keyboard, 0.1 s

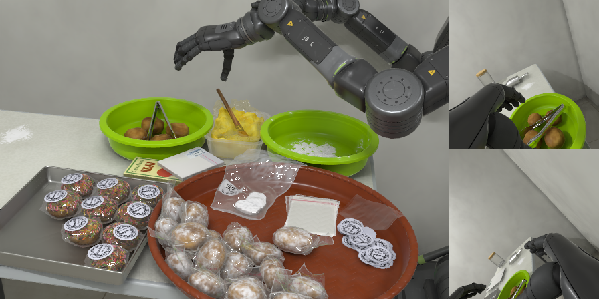R 136 378 1489, -58 6 -81, -81 -7 58, 96, tips 15 -12 123, 21 106 124, 4 106 125, -13 107 122, -28 104 102. L -37 434 1215, -30 92 26, 94 32 -6, 85, tips 15 4 125, 21 -96 126, 4 -97 125, -12 -97 122, -28 -97 106. Camera 631, 1 46 89, 100 -3 0

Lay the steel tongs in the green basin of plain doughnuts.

esc
